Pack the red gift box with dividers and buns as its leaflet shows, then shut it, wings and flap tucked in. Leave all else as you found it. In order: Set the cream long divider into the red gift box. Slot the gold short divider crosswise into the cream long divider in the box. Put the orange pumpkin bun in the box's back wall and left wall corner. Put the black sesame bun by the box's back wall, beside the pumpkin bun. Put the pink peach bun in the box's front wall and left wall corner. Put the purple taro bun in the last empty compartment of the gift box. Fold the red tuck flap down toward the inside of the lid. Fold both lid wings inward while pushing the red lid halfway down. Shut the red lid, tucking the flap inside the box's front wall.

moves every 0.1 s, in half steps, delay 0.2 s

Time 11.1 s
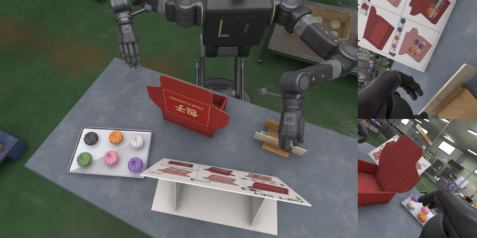C559 R455671426509591459520458411096t515488623i521606624m504606625r487607622l472604602e441668538 L595695340538591481544500590030t515475624i524431625m506430625r490460566l478461559e653668410

L501510504t500496500i500504500m500505500
L500522506
L501530504t500496500i500505500m500505500
L501528501t500497500i500505500m500505500
L501524501t500497500i500505500m500505500
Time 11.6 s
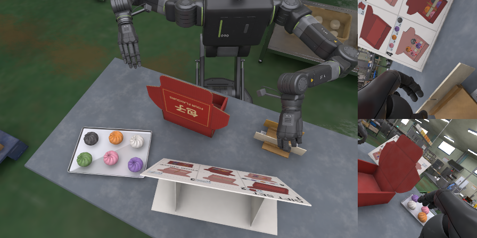C559 R456671426509591459520458411096t515488623i521606624m504606625r487607622l472604602e441668538 L595697340538591481544500590022t515472624i524434625m506435625r490460566l478461559e653669410

L501516501t500497500i500505500m500505500
Lt500497500i500505500m500505500
Lt500497500i500505500m500505500
Lt500497500i500505500m500505500
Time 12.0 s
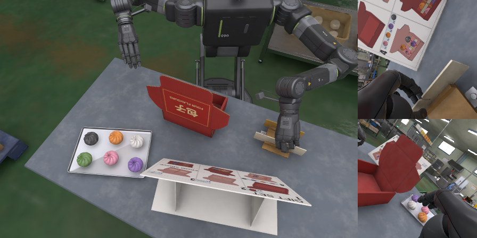C559 R456671426509591459520458411096t515488623i521606624m504606625r487607622l472604602e441668538 L595702340538591481544500590013t515469624i524440625m506441625r490460566l478461559e654671411

L501500501t500496500i500505500m500505500
Li500505500m500505500
Lt499496501i500504500
L501498501500502500500t499500500m500501499
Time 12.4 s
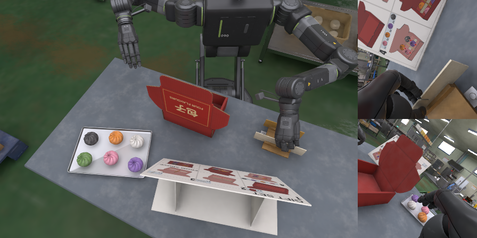C559 R456671426509591459520458411096t515488623i521606624m504606625r487607622l472604602e441668538 L595702340538591481544500590003t516465624i524446626m506447626r490460566l478461559e654672411

Lt500494498i499503498m500503498r500500499
Lt502487495i498506497m499506497r500500497l501500497
Lt502483493i498507496m499507496
Lt502484494i498507497m499507496r500500497
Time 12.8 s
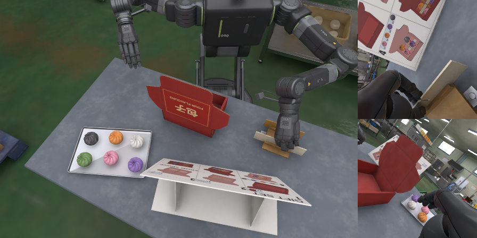C559 R456671426509591459520458411096t515488623i521606624m504606625r487607622l472604602e441668538 L595702340538591481544500590000t515464624i524449625m507449625r490460566l478461559e654672411

Li498508497m499508496r500500497l501500498
Lr500500497l501500498
L503488500r500500497l500500498
L501470501r500500497l500500498
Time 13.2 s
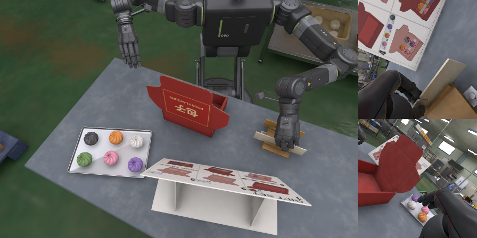C559 R456671426509591459520458411096t515488623i521606624m504606625r487607622l472604602e441668538 L595702340538591481544500590000t515462624i524449625m506449625r490460562l479461556e654672411

L491452511
L473446524r500499498l500499498
L447446540
L426448553e454466479
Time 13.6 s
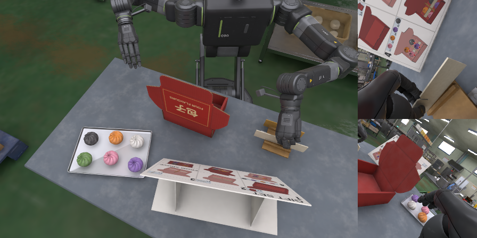C559 R456671426509591459520458411096t515488623i521606624m504606625r487607622l472604602e441668538 L594696341538591481544500590000t515462624i524449625m505450625r490460559l479461553e653670411

L413448562r500499498l500499499
L409450566
L407450562
L408450559500500497500r499498499l500499499
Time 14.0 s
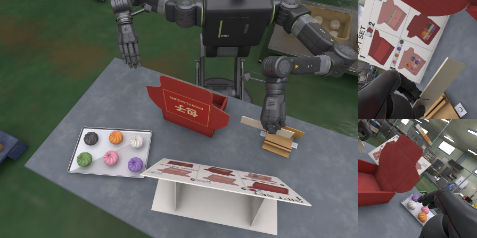C559 R455671426509591459520458411096t515488623i521606624m504606625r487607622l472604602e441668538 L579686352538591481544500590000t515462624i524449625m505450625r490459557l478459552e645664407

L405450556e413442490
L401452554e415416501
L397462550e413408511
L394478547e406428515
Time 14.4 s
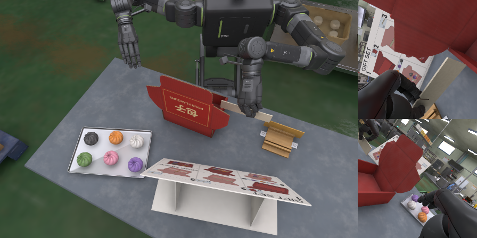C559 R455671426509591459520458411096t515488623i521606624m504606625r487607622l472604602e441668538 L560677363539590481545500590000t515462624i524449625m505450625r490457556l478458551e630656404

L394502547e400460514
L397524547500502500500e404468519
L403540547e408464526
R503498500 L413546546e411478526
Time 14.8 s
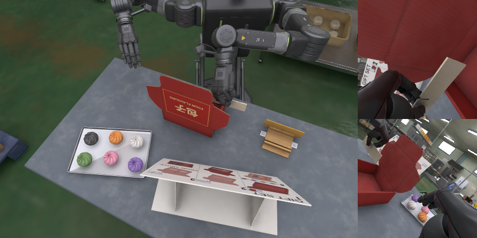C559 R455671426509591459520458411096t515488623i521606624m504606625r487607622l472604602e441668538 L538674373540590481544499590000t515462624i524449625m505450625r490457556l478458551e611642406

L427540541500500500500
L446532533
L469520520
L488508508
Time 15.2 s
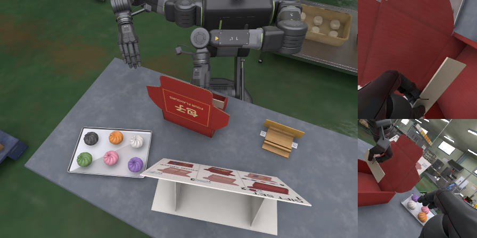C559 R455671426509591459520458411096t515488623i521606624m504606625r487607622l472604602e441668538 L521683382540589481545499589000t515462624i524449625m505450625r490457556l478458551e594638411

hold
hold
hold
L500520497496504504500
L499544493493508507500
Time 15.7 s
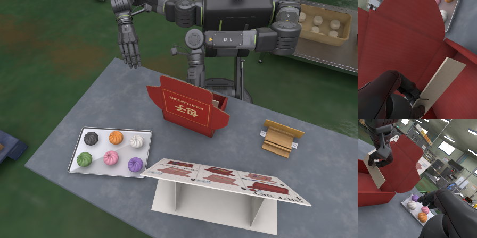C559 R456671426509591459520458411096t515488623i521606624m504606625r487607622l472604602e441668538 L518685383540590481545499589000t515462624i524449625m505450625r490457556l478458551e590639412

L500562494494508508500
L502560496
L503554500e498548489
L501546501e495546491
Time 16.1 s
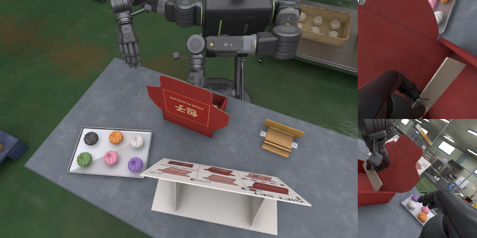C559 R455671426509591459520458411096t515488623i521606624m504606625r487607622l472604602e441668538 L518692382536590476548504588000t515462624i524449625m505450625r490457556l478458551e592643410

L501536501e496544493
L503524500e496530496
L503512500e496518498
hold
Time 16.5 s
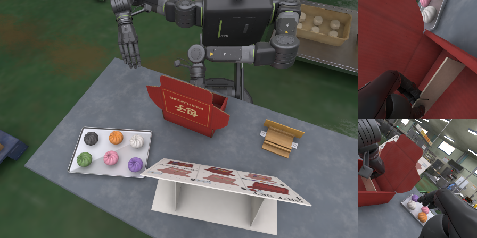C559 R455671426509591459520458411096t515488623i521606624m504606625r487607622l472604602e441668538 L518702382535590476548504587000t515462624i524449625m505450625r490457556l478458551e592652408

L501498501
hold
hold
L503500500t501492497i499504498m500504498
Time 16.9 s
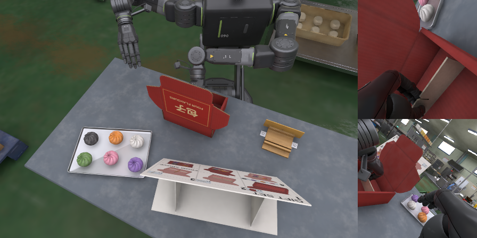C559 R455671426509591459520458411096t515488623i521606624m504606625r487607622l472604602e441668538 L518704382535590476548504587000t515462624i524449625m505450625r490457556l478458551e592654408

L503502500t501500500i500501500m500501500
Lt500501500i500499500m500499500
Lt500501500i500498500m500498500
Lt500501500i500497500m500497500
Lt500502500i500497500m500497500
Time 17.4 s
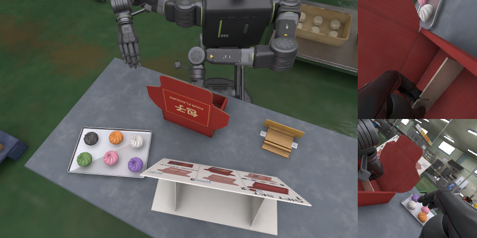C559 R455671426509591459520458411096t515488623i521606624m504606625r487607622l472604602e441668538 L518704382535590476549504587001t515464624i524448625m505449625r490457556l478458551e592654408

Lt500508500i500489500m500489500r500501504l500502503
L501494501t500513500i500485500m500485500l500501503
L501476501t500509500r500502507l501502506
L501454501t500504500m501493500l501500503
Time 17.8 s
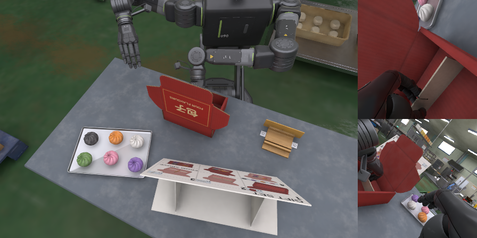C559 R455671426509591459520458411096t515488623i521606624m504606625r487607622l472604602e441668538 L518704382535590476549504587014t515469624i524441625m505441625r490458558l478459552e592654407

L501428499r500499503l500500503
L509414498r500500502l500500502
L537424491r500500502e528452502
L570448480r500501502e561446496
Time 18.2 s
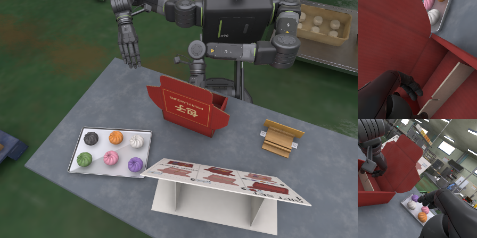C559 R455671426509591459520458411096t515488623i521606624m504606625r487607622l472604602e441668538 L518694382535590476549504587030t515476624i524431625m506431625r490459563l478460557e592651408

L599472470501498499500l501500501e588460491
L608488468e598480490
L612498466
L611502468501498499500l500501501
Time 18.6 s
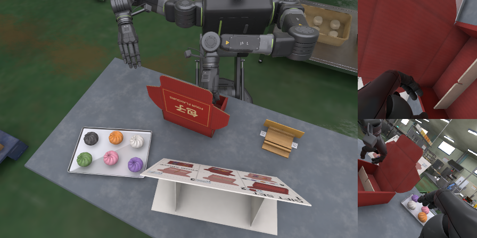C559 R456671426509591459520458411096t515488623i521606624m504606625r487607622l472604602e441668538 L532685378536590476548504588030t515476624i524431625m506431625r490460566l479460559e604642407

L611504468
L611504468503498500500
L611504468503498500500
L611506468
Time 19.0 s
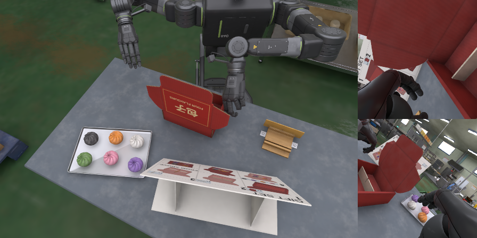C559 R456671426509591459520458411096t515488623i521606624m504606625r487607622l472604602e441668538 L554686371536590477547503588030t515476624i524431625m506431625r490460566l479461560e625643406

L609508466501498499500
L609512466501498499500
L611514468501498499500
L609518469501498499500
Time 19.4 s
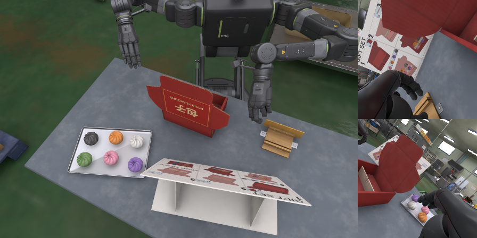C559 R456671426509591459520458411096t515488623i521606624m504606625r487607622l472604602e441668538 L575687364537591479546502589030t515476624i524431625m506431625r490460566l478461560e645647409

L602520470
L591522472501498499500e558516534
L572520478e545510529
L550514484
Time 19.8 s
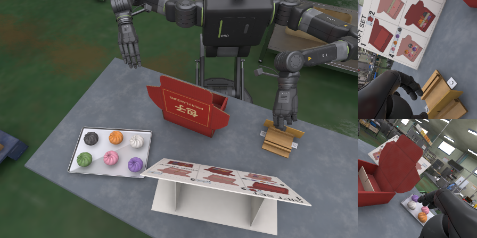C559 R456671426509591459520458411096t515488623i521606624m504606625r487607622l472604602e441668538 L596691358538591480545501589030t515476624i524431625m506431625r490460566l478461560e661652416

L527508492
hold
hold
hold
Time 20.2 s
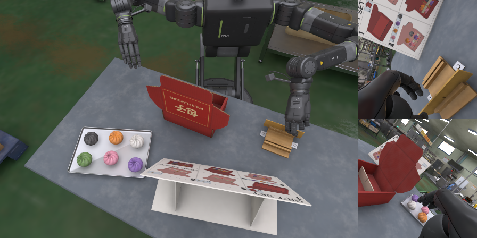C559 R456671426509591459520458411096t515488623i521606624m504606625r487607622l472604602e441668538 L605694355538591481545500589030t515476624i524431625m506431625r490460566l478461560e668654420

L501512501500498500500t500496500i500505500m500504500
L501524501
L501532501t500496500i500505500m500505500
L501530501t500497500i500505500m500505500
L501526501t500497500i500505500m500505500
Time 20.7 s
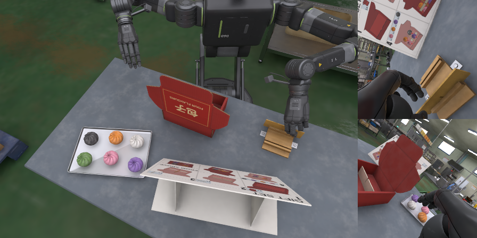C559 R456671426509591459520458411096t515488623i521606624m504606625r487607622l472604602e441668538 L604697355538590481544500590023t515473624i524435625m506434625r490460566l478461560e668655420

L501518501t500497500i500505500m500505500
Lt500496500i500505500m500505500
L501502501t500496500i500505500m500505500
Lt500496500i500505500m500505500
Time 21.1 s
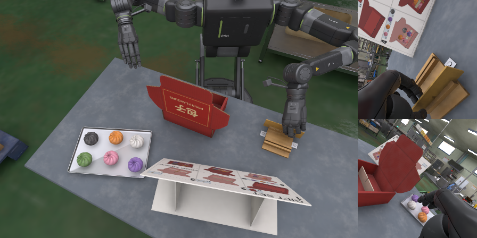C559 R456671426509591459520458411096t515488623i521606624m504606625r487607622l472604602e441668538 L604702355538590481544500590013t515469624i524441625m506440625r490460566l478461560e668658420

Lt500496500i500506500m500505500
Lt500496500m500505500
Lt500496500
Lt500499500i499502499m500501500
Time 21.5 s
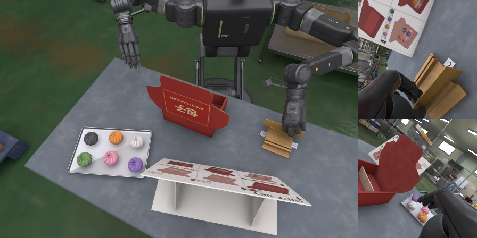C559 R456671426509591459520458411096t515488623i521606624m504606625r487607622l472604602e441668538 L604702355538590481544500590002t515464624i524447626m506447625r490460566l478461560e668658420

Lt501493498i498505498m500503498r500500499l500500499
Lt501487495i498508497m499506496r500500497l501500497
Lt502483494i498509497m499507496
Lr500500497l501499497
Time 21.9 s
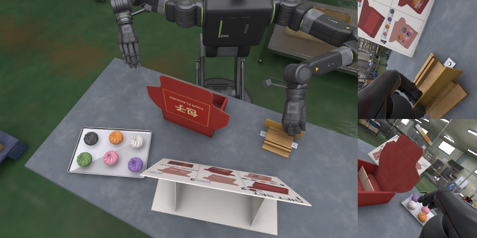C559 R456671426509591459520458411096t515488623i521606624m504606625r487607622l472604602e441668538 L604702355538590481544500590000t515463624i524449626m507449625r490460565l478461559e668658420

Li497509496m499507496r500500497l501499497
hold
L501490501r500500497l500500498
L501472501
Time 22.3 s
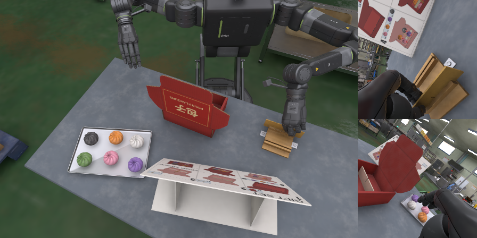C559 R456671426509591459520458411096t515488623i521606624m504606625r487607622l472604602e441668538 L604702355538590481544500590000t515462624i524449626m506449625r490460561l479460555e668658420

L496458504500506500500m500507497r500499497l500500498
L484454509500514500500
L467458517500524500500e494478500
L446458524500532500500t501484494r500499499l500499499e488476495
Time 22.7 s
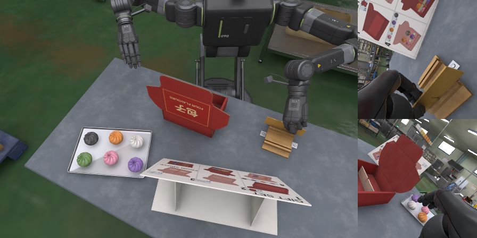C559 R456671426509591459520458411096t515488623i521606624m504606625r487607622l472604602e441668538 L604697355538590480546500589000t515462624i524450625m506449625r490459558l479460553e668656420

L432464529501536501500e485480492
L426466529501538501500
L426470529501538501500r499499499l500499499
L425474527500538500500
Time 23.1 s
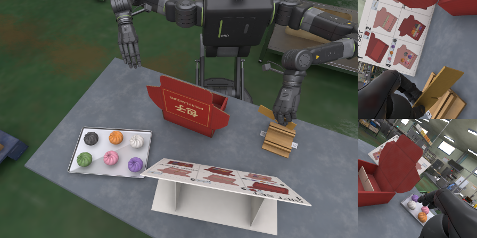C559 R455671426509591459520458411096t515488623i521606624m504606625r487607622l472604602e441668538 L592689360533591473564500577000t515462624i524450625m506449625r490458557l478459552e666652419

L424476526500538500500
L424478526500538500500
L422478524500538503500e466488483
L421480523500538503500
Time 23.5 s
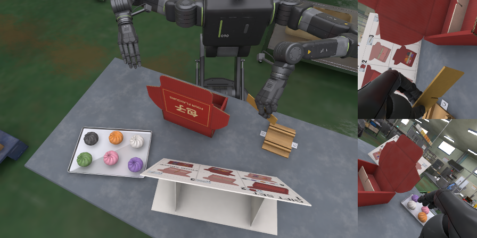C559 R455671426509591459520458411096t515488623i521606624m504606625r487607622l472604602e441668538 L576684365525590465582499557000t515462624i524450625m506449625r490458556l478458551e661650416

L422480521501540501500
L421484520500540500500
L421486520500538500500
L421488520500538500500
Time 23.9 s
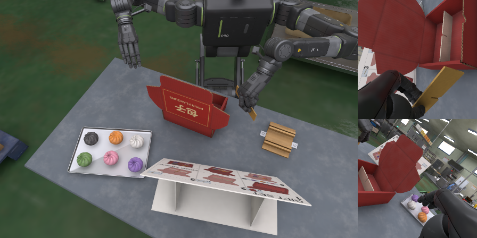C559 R455671426509591459520458411096t515488623i521606624m504606625r487607622l472604602e441668538 L560680369514591460594500533000t515462624i524450625m506449625r489458556l478458551e653648412

L420490518500538503500
L420494516500538503500e443504481
L420498516501538501500
L420500516500538500500
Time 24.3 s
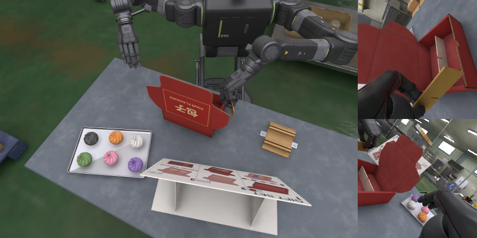C559 R455671426509591459520458411096t515488623i521606624m504606625r487607622l472604602e441668538 L543679373503591458600500508000t515462624i524450625m506449625r489458556l478458551e642649408

L420506518499540501500
L423510516499538501500
L427516517501536501500
L433520515500534500500
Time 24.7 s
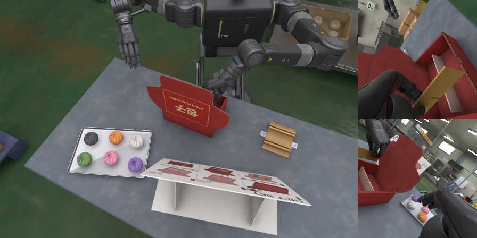C559 R455671426509591459520458411096t515488623i521606624m504606625r487607622l472604602e441668538 L526679376492591459598500481000t515462624i524450625m506449625r489458556l478458551e629651404

L445522514499530501500
L460516512499522501500e459514499
L477510507501514501500e474506501
L490504504
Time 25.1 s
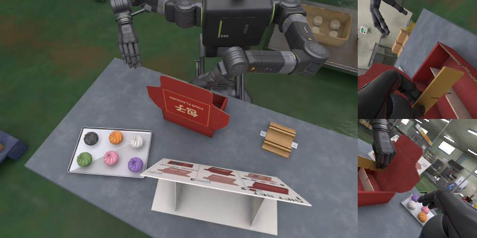C559 R455671426509591459520458411096t515488623i521606624m504606625r487607622l472604602e441668538 L513684379483591462592500460000t515462624i524450625m506449625r489458556l478458551e616657403

L499500501499502501500
hold
hold
L500514497500498506500
